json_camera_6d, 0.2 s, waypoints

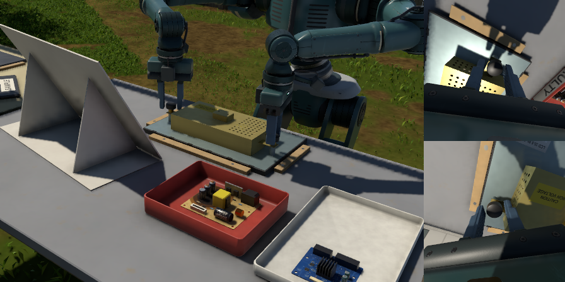R -108 -98 1227, -3 90 44, 99 7 -8, 35. L 142 -13 1070, -2 90 44, -38 40 -84, 35. Base. Camera 520, 3 -90 -44
{"right": {"position": [-0.108, -0.098, 1.227], "rotation": [0.098, -0.437, 0.894, 0.995, 0.066, -0.077], "gripper": 0.035}, "left": {"position": [0.142, -0.013, 1.070], "rotation": [0.925, 0.184, -0.333, -0.380, 0.397, -0.836], "gripper": 0.035}, "base": [0.000, 0.000, 0.000]}

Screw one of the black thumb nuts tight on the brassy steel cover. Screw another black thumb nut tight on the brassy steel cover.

{"right": {"position": [-0.108, -0.098, 1.226], "rotation": [0.099, -0.437, 0.894, 0.995, 0.066, -0.077], "gripper": 0.000}, "left": {"position": [0.142, -0.013, 1.070], "rotation": [0.925, 0.185, -0.333, -0.380, 0.397, -0.835], "gripper": 0.000}, "base": [0.000, 0.000, 0.000]}
